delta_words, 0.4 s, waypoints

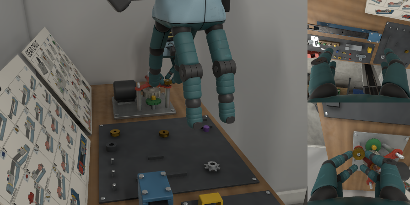R 37 326 975, 0 100 0, -97 0 -26, 22, tips 18 -19 131, 19 19 131, -19 10 128, -19 -10 128. L 36 130 338, 0 100 0, -31 0 95, 112, tips 19 66 131, 19 -66 131, -19 -66 131, -19 66 131. Base. Camera 1286, -1 39 92, 100 2 0

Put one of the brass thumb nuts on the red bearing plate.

R right 18 near 4 cw 59 close 14t500506499i499490497m500500500r500500500 L near 1 tipaway 0 B500500500
